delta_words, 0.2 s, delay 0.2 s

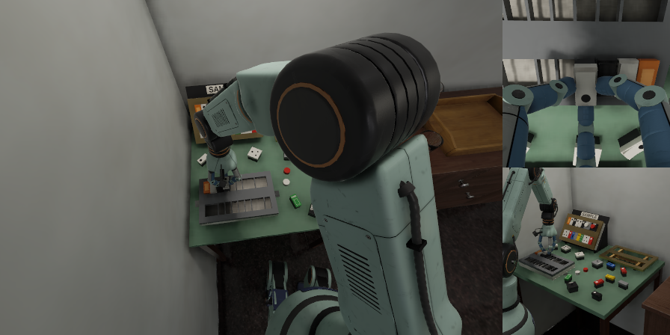R -89 601 299, 0 99 -12, -93 4 37, 22, tips 0 -19 146, 16 9 146, -17 9 146. Base. Camera 666, 0 87 50, 100 0 0

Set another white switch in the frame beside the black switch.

R down 5 near 3 tipaway 7 tipleft 1 close 15t500513494i484488490m515492492 B500500500
